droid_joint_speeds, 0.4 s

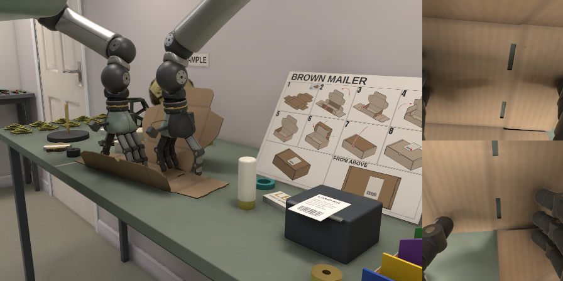R joints 80 26 -124 109 -56 -27 83, 406 -131 29, 12 -3 -99, 6 100 -2, 80, tips 0 -50 145, 23 48 147, 0 48 147, -23 48 147. L joints 67 21 -109 102 -67 -26 76, 370 66 17, 0 -1 -100, 6 100 -1, 126, tips 0 76 145, 23 -74 147, 0 -74 147, -23 -74 147. Torso joints 873. Base. Camera -326 -729 322, 80 56 -23, 57 -82 0

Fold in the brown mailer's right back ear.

[0.24, 0.22, -0.01, 0.48, -0.16, -0.02, 0.12, 0.36, 0.000, 0.000, 0.000, 0.000, 0.000, 0.000, 0.000, 0.000, 0.000, 0.000, 0.000, 0.000, 0.00, 0.00, 0.00, 0.00, 0.00, 0.00, 0.00, 0.06, 0.000, 0.000, 0.000, 0.000, 0.000, 0.000, 0.000, 0.000, 0.000, 0.000, 0.000, 0.000, 0.001, 0.000, 0.000, 0.000]
